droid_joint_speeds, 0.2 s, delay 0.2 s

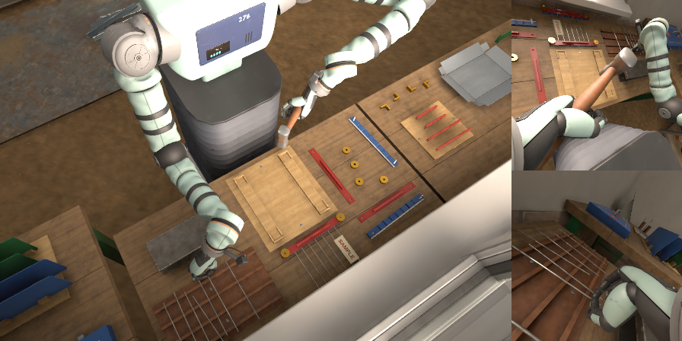R joints 28 7 2 88 12 -123 136, 517 -338 29, 20 0 -98, -4 -100 0, 0, tips 14 33 90, 16 43 92, 5 38 53. L joints 66 73 -76 142 98 -45 116, 257 58 203, -62 -71 -34, -60 15 78, 0, tips 29 -55 86, 18 -36 54, 5 -34 54. Torso joints 228. Base. Camera 709 -296 1001, -37 22 -90, 52 85 0

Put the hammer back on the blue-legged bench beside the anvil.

[0.00, 0.00, 0.00, -0.01, -0.01, 0.01, 0.00, 1.00, 0.000, 0.000, 0.000, 0.000, 0.000, 0.000, 0.000, 0.000, 0.000, 0.00, 0.00, 0.00, 0.00, 0.00, 0.00, 0.00, 1.00, 0.000, 0.000, 0.000, 0.000, 0.000, 0.000, 0.000, 0.000, 0.000, 0.000, 0.000, 0.000, 0.00]
